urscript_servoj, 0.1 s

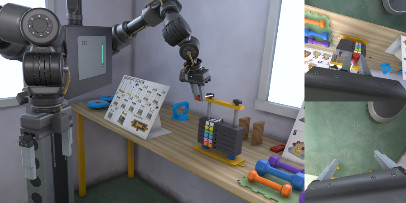R joints -13 109 8 117 -76 14 122, 353 -551 1014, 0 0 -100, 0 100 0, 110. L joints 122 -11 -128 81 -73 26 -126, 574 70 1054, 18 34 -92, -87 48 1, 22. Torso joints 742. Base. Camera 754 -1021 1308, -32 91 -25, 94 34 3
servoj([-0.2306, 1.9058, 0.1356, 2.0368, -1.3267, 0.2416, 2.1282]) # right
rq_move(0) # right
servoj([2.1258, -0.1993, -2.2353, 1.4113, -1.2661, 0.4581, -2.2013]) # left
rq_move(204) # left
set_torso([0.742])
set_base([0.000, 0.000, 0.0000])

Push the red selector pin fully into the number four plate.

servoj([-0.2326, 1.9073, 0.1374, 2.0375, -1.3256, 0.2429, 2.1301]) # right
servoj([2.0350, -0.2300, -2.2592, 1.3770, -1.2318, 0.3967, -2.1652]) # left
rq_move(254) # left
